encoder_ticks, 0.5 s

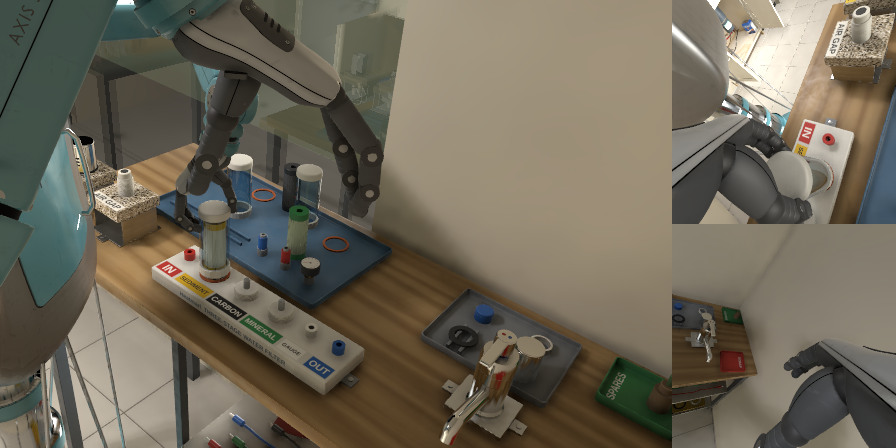R joints 98 55 -43 110 79 -115 45, 419 -302 544, 0 0 -100, 100 -1 0, 96, tips 15 -12 123, 21 106 124, 4 106 125. L joints 83 61 -102 127 90 -77 -94, 297 253 163, 34 12 -93, 87 34 36, 53, tips 14 -13 124, 24 -81 125, 6 -81 125. Torso joints 449. Base. Camera 425 -706 771, 8 84 -53, 99 -3 10
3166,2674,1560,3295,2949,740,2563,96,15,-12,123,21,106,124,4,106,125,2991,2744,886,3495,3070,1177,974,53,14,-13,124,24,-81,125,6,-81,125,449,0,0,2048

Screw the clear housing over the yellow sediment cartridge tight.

3166,2674,1560,3296,2949,740,2563,96,15,-12,123,21,106,124,4,106,125,3015,2710,847,3536,2992,1058,482,39,16,-32,121,23,-71,124,7,-71,123,449,0,0,2048
